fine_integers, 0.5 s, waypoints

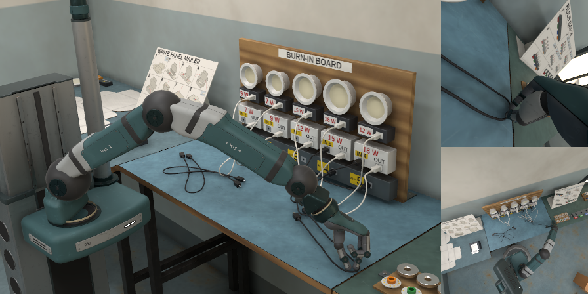R 693 344 16, 18 -16 -97, 69 72 1, 0, tips 15 38 124, 16 56 126, 6 44 74. Base. Camera 1330 -669 802, -67 64 -38, 71 71 -5
69320,34430,1612,10874,26975,-1257,0,1454,3788,12449,1597,5585,12605,610,4352,7442,0,0,0

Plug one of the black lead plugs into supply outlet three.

69527,34215,1236,10777,27020,-1272,61,1450,3803,12445,1492,5939,12693,619,4327,7408,4,0,0
